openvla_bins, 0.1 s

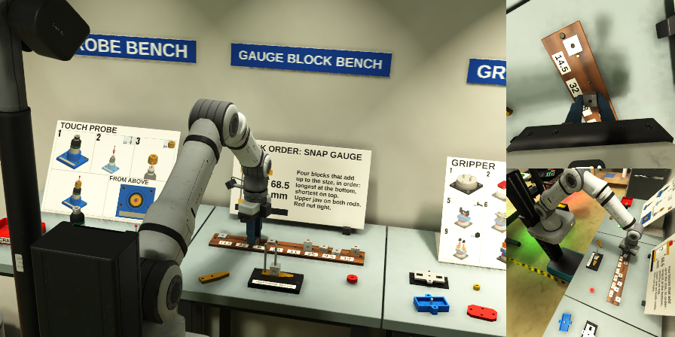R 2 199 1816, -3 94 35, 50 -29 82, 27. Camera 847, 3 -94 -35

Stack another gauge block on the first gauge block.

128 128 128 128 128 128 1
